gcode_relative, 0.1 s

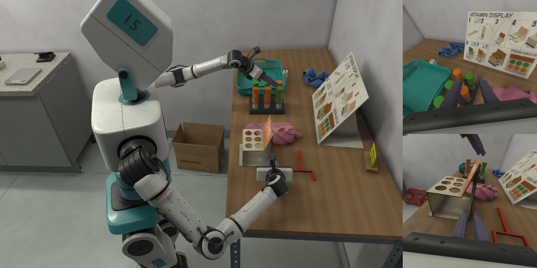R 555 -32 40, 31 85 -42, 94 -33 2, 18. L 708 333 194, 75 10 -65, 13 -99 1, 48. Base. Camera 120 -895 966, 14 77 -63, 97 -23 -8

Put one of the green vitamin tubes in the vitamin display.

T1 G91 G1 X-2.9 Y-8.9 Z15.1 A0.0 B0.0 C0.0 S57.7
T2 G91 G1 X7.4 Y0.5 Z-2.7 A-0.5 B-0.1 C1.2 S47.7
